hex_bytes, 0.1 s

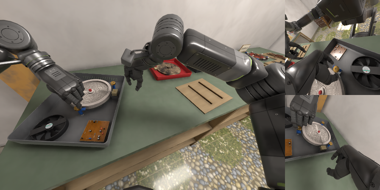R -22 254 311, 0 100 0, -69 0 72, 19, tips 15 23 124, 15 70 126, 6 44 74, -10 40 67, -21 39 59. L -244 293 232, 0 100 1, -92 -1 39, 21, tips 15 -22 124, 15 -72 125, 6 -44 74, -10 -40 66, -21 -39 59. Base. Head -12 28. Camera 385, 4 70 71, 100 -6 0

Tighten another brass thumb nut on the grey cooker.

800800800800800800CEE800800800800800800800800800800800800800800800800800800800800800C80800800800800800800800800800800800800800800800800800800800800
